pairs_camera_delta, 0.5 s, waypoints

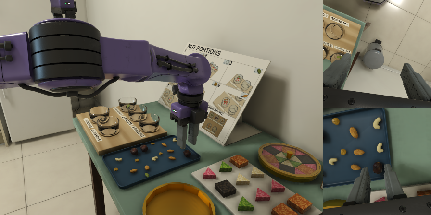R 74 98 671, -2 91 40, 85 -20 49, 28. L -354 -270 855, -3 91 41, -68 -31 66, 94. Base. Camera 413, 3 -91 -41

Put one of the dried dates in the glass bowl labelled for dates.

R: position x=-1 y=+29 z=+14 rotation rx=+0.1 ry=+0.3 rz=+0.1 | L: position x=+0 y=+0 z=+0 | base forward=+0 left=+0 turn_left=+0.0
